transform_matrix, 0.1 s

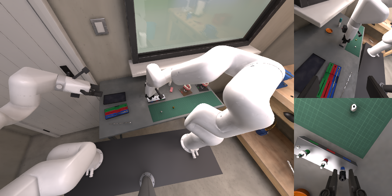R 420 -112 63, 0 0 -100, -58 82 0, 23. L 361 212 260, 12 -78 -62, -83 -42 36, 89. Camera -31 -11 694, 57 -8 -82, -15 -99 0
right matrix: -0.816 -0.578 0.004 0.420 -0.578 0.816 -0.003 -0.112 -0.002 -0.005 -1.000 0.063; gripper: 0.023
left matrix: 0.541 -0.833 0.117 0.361 -0.473 -0.417 -0.776 0.212 0.695 0.365 -0.619 0.260; gripper: 0.089

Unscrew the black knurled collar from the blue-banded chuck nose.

right matrix: -0.818 -0.575 0.001 0.420 -0.575 0.818 -0.002 -0.113 0.000 -0.002 -1.000 0.064
left matrix: 0.542 -0.832 0.118 0.361 -0.473 -0.417 -0.776 0.212 0.695 0.365 -0.619 0.260
